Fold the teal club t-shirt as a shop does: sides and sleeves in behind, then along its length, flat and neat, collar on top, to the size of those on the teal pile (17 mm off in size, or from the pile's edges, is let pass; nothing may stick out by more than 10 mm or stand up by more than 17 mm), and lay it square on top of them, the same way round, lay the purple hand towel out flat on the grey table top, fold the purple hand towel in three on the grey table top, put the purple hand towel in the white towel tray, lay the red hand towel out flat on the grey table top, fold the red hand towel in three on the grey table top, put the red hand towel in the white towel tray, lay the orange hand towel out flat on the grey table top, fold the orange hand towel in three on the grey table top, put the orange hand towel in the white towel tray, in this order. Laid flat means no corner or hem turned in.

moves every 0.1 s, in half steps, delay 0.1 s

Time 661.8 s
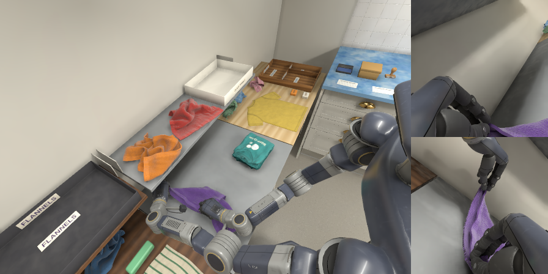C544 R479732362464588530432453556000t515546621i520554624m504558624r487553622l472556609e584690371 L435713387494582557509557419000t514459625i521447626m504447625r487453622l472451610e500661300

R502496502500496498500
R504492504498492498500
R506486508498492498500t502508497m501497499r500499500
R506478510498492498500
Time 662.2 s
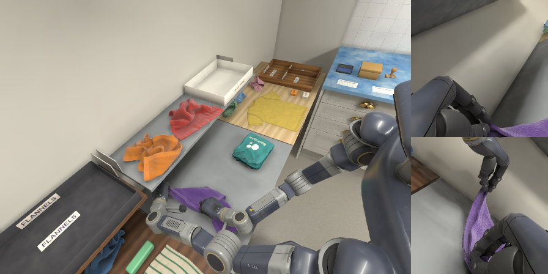C544 R479730363464589528429454553000t515545621i521553624m504557624r487553622l472554609e586691372 L435713387494582557509557419000t514459625i521447626m504447625r487453622l472451610e500661300

R504472512498490500500
R504468514498490500500
R506464516500492498500
R506464516500492498500m500496499
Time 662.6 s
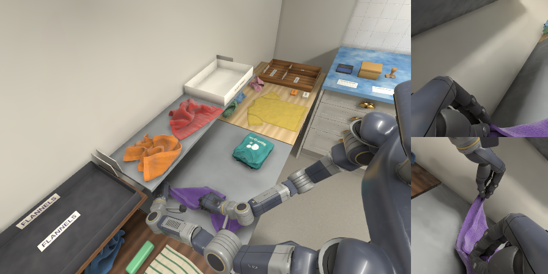C544 R479723366463590524425456549000t516546621i521554624m504557625r487552622l472554609e590692374 L435713388494582557509557419000t514459625i521447626m504447625r487453622l472451610e500661300

R504476510
hold
Rt501509497i499494498l500499500
R502500500
hold
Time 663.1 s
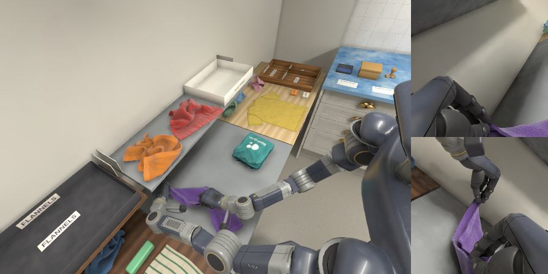C544 R480720367463590523424456547000t515546622i520554625m504557625r487552622l472553609e591693375 L435713387494582557509557419000t514459625i521447626m504447625r487453622l472451610e500661300

Rt501509496i500493497m500496498r500499500
R506492508500498500500e504498510
R508478522500494500500
R510466532500492500500
R512464532500492500500
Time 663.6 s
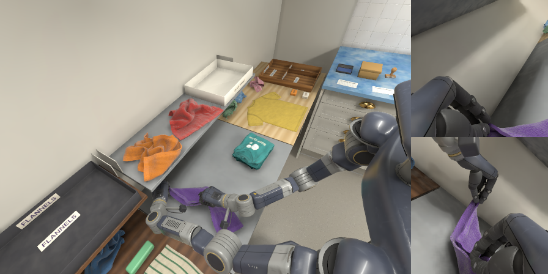C544 R481717371462590522422456544000t515546622i521553624m504557625r487551622l472553609e594693377 L435713388494582557509557419000t514459625i521447626m504447625r487453622l472451610e500661300

R512464532500492502500
R512464534500494500500
R510464534500494500500
R510464534500492500500
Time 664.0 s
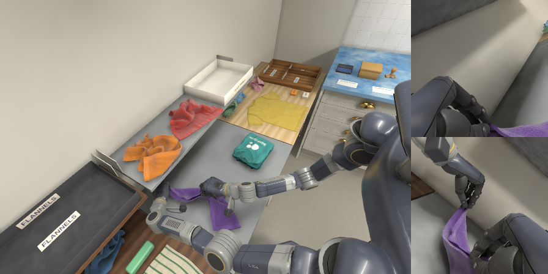C544 R482710377461590520420456541000t515546622i521553624m504557625r487551622l472553609e598694379 L435713388494582557509557419000t514459625i521447626m504447625r487453622l472451610e500661300

R512466534500492500500
R510466532500492500500
R510464532500492500500
R510464534500492500500
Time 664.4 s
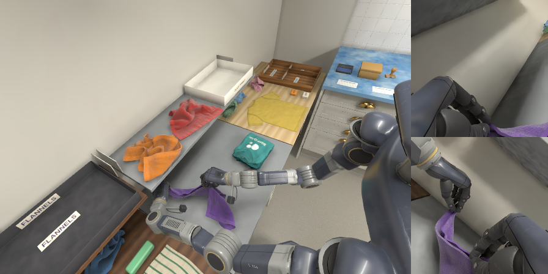C544 R484702384460590517417456536000t515546622i521553624m504557625r487551622l472553609e600694381 L435713388494582557509557419000t514459625i521447626m504447625r487453622l472451610e500661300

R510474526
R506486510500498500500
hold
hold
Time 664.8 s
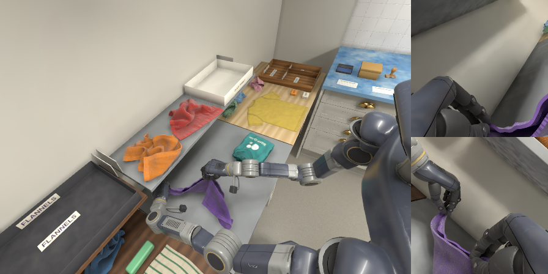C544 R485698389460590516416457533000t515546622i521553624m504557625r487551622l472553609e600693382 L435713388494582557509557419000t514459625i521447626m504447625r487453622l472451610e500661300

hold
R502500500
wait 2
R502492502500500502500t501505498i499495498m501497499
R502484506502500504500t501503499i500497499m501498499
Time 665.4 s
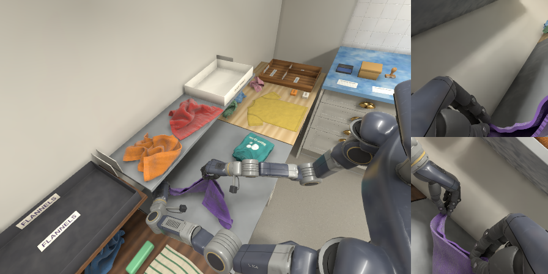C544 R485698389459590516416456533000t515545622i521553624m504557625r487551622l472553609e601693383 L435713388494582557509557419000t514459625i521447626m504447625r487453622l472451610e500661300

R502478510502500506500t500501500i500498499
R500478510502500506500t500499501i500498500m500499500
R500480510502500506500t500499501
R502482510502500506500t500499501i500499500
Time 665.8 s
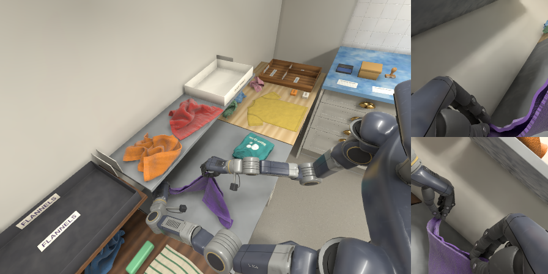C544 R485694391456588517418453532000t515543623i521554625m504557625r487551622l472553609e601693383 L435713388494582557509557419000t514459625i521447626m504447625r487453622l472451610e500661300

R502486508502500506500r500499500l500499500
R500488508502500506500i500499500
R500488508502500504500l500498500
R502488508502500504500m500499500r500499500
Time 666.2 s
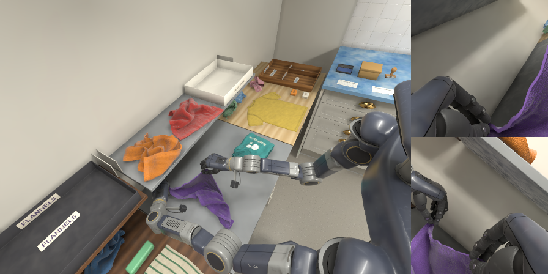C544 R484691393452586519420449532000t515542624i521554625m504556625r487550622l472553609e601693383 L435713388494582557509557419000t514459625i521447626m504447625r487453622l472451610e500661300

R502490506502500504500
R502492506502500504500
R502492506502500506500r500499500
R502494506502500506500
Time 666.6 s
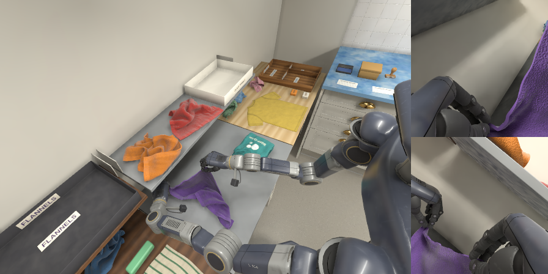C544 R484689395450584520422446531000t515542624i521554625m504556625r487550622l472551609e602694383 L435713388494582557509557419000t514459625i521447626m504447625r487453622l472451610e500661300

R502496504
hold
hold
R502498502 L504496496
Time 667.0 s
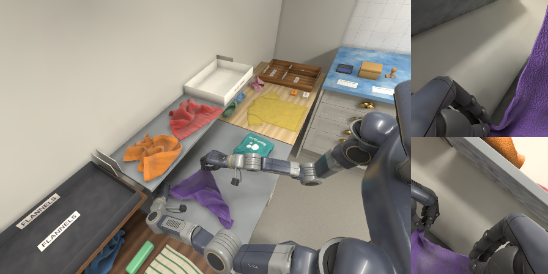C544 R484688396448583520423444531000t515542624i521554625m504556625r487549622l472551609e602694383 L435713388494582557509557419000t514459625i521447626m504447625r487453622l472451610e500661300

R508498508t500504499i500497499m500498499e504498508 L508490490500496502500t501491497
R514498514502500502500t501508497i499494498m500497499e512502506 L516482486500494502500t501492497
R516496516502498504500t501509497m500496499 L522476484502492500500t501491497
R518494522502498504500i499495498 L522468482502488500500t501493498i499505498
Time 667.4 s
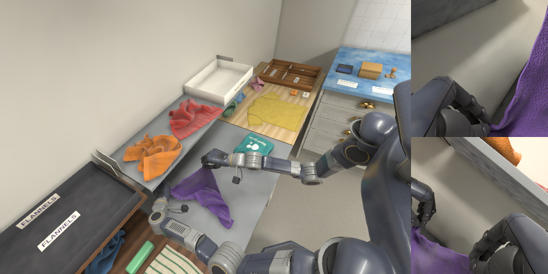C544 R486688399447582521423443530000t515543623i521552625m504556625r487549622l472551609e605694383 L437710385491582557512558419000t514459625i521447626m504447625r487453622l472451610e503671290

R520494526502498504500t501509497 L524466480502486500500m500502499e522538444
R520496526502498504500i500495498l501499500 L528464480502488502500
R520492524502498504500 L530464480502488502500
R518490522500498504500 L530464480502486500500
